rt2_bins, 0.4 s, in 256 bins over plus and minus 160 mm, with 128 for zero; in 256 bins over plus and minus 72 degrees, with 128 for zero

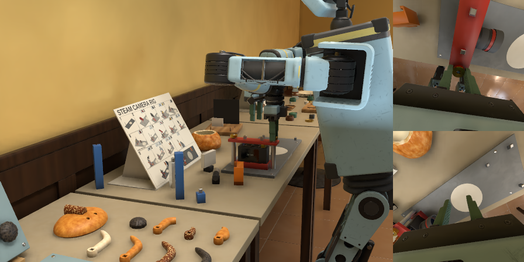R 393 -249 999, 1 0 -100, -35 -94 -1, 37. L 255 -1 984, -1 -1 -100, -1 -100 1, 27. Base. Camera -127 1586 1376, 39 -89 -22, -92 -39 -2

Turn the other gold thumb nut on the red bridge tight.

0 128 128 128 128 128 128 169 128 128 128 128 127 42 255 128 128 128
